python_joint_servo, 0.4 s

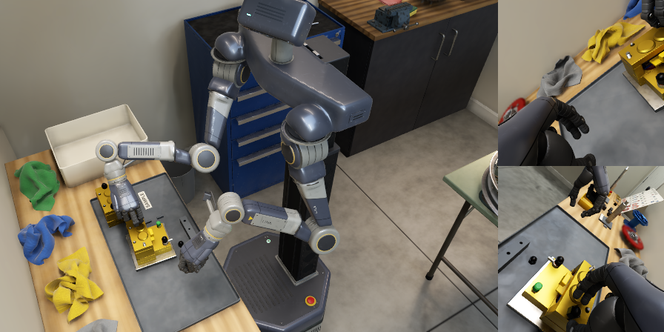R joints -32 48 52 70 0 -109 -96, 517 -68 123, 0 -1 -100, 1 100 -1, 28, tips 15 25 124, 24 69 125, 6 68 125, -10 40 66, -21 39 60. L joints 90 19 -103 122 7 -81 20, 417 189 122, 0 0 -100, -100 0 0, 28, tips 15 -25 124, 23 -68 126, 6 -68 126, -10 -40 66, -22 -39 60. Torso joints 645. Base. Camera 638 915 1272, -34 -62 -71, -88 48 0
right.servo_j([-0.557, 0.839, 0.902, 1.222, 0.005, -1.906, -1.684])
right.gripper.move(0.028)
right.move_thumb(0.015, 0.025, 0.124)
right.move_index(0.024, 0.069, 0.125)
right.move_middle(0.006, 0.068, 0.125)
right.move_ring(-0.010, 0.040, 0.066)
right.move_little(-0.021, 0.039, 0.060)
left.servo_j([1.567, 0.330, -1.790, 2.121, 0.122, -1.412, 0.357])
left.gripper.move(0.028)
left.move_thumb(0.015, -0.025, 0.124)
left.move_index(0.023, -0.068, 0.126)
left.move_middle(0.006, -0.068, 0.126)
left.move_ring(-0.010, -0.040, 0.066)
left.move_little(-0.022, -0.039, 0.060)
torso.move(0.645)
base.move(0.000, 0.000, 0.000)

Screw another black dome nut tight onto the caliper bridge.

right.servo_j([-0.474, 0.953, 0.885, 0.988, -0.118, -2.007, -2.000])
right.gripper.move(0.029)
right.move_middle(0.007, 0.069, 0.126)
right.move_little(-0.022, 0.039, 0.059)
left.servo_j([1.573, 0.332, -1.797, 2.120, 0.123, -1.408, 0.358])
left.move_little(-0.021, -0.039, 0.060)
torso.move(0.646)
